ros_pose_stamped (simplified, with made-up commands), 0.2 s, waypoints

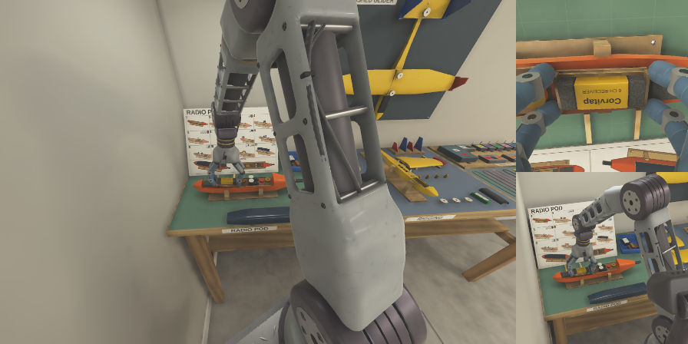R 799 -9 936, -2 10 -99, 45 89 8, 76, tips 19 -46 147, 18 46 147, -18 46 147, -18 -46 147. Base. Head -30 38. Camera 296 146 1368, 68 -40 -61, -51 -86 0
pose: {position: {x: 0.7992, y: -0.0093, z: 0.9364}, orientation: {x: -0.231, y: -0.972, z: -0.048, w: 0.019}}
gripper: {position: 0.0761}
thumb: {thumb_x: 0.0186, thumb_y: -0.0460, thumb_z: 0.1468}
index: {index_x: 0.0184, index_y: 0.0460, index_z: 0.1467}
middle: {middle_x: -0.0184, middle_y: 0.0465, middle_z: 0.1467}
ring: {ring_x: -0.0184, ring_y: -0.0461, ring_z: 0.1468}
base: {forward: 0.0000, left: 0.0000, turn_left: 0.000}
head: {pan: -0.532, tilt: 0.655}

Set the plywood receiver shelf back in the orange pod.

pose: {position: {x: 0.7993, y: -0.0113, z: 0.9351}, orientation: {x: -0.230, y: -0.972, z: -0.047, w: 0.017}}
gripper: {position: 0.0611}
thumb: {thumb_x: 0.0185, thumb_y: -0.0404, thumb_z: 0.1467}
index: {index_x: 0.0184, index_y: 0.0383, index_z: 0.1465}
middle: {middle_x: -0.0184, middle_y: 0.0386, middle_z: 0.1465}
ring: {ring_x: -0.0184, ring_y: -0.0375, ring_z: 0.1467}
base: {forward: 0.0001, left: 0.0001, turn_left: 0.000}
